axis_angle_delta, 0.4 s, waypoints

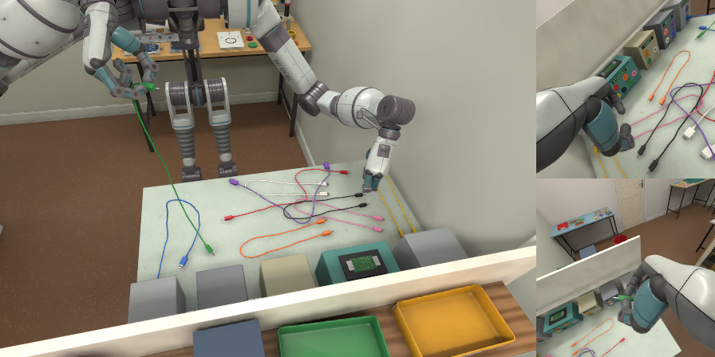R 592 -83 567, 22 59 -78, 75 -61 -25, 0, tips 25 43 133, 27 69 136, 9 56 78. L 612 515 158, -1 -1 -100, -90 43 1, 12, tips 24 -35 133, 26 -81 135, 9 -54 93. Base. Camera 1180 28 943, -63 17 -76, 21 98 4

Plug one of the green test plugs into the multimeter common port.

right position: 1.5 3.6 11.9; rotation: 0.64 0.50 0.58 5.0; thumb: 0.3 2.1 -1.2; index: 0.4 -2.0 -1.4; middle: 0.0 0.0 0.0
left position: 0.0 0.0 0.1; rotation: 0.04 -0.99 0.13 0.1; gripper: 1.2; thumb: 0.0 0.1 0.0; index: 0.0 0.0 -0.1; middle: 0.0 0.0 0.0
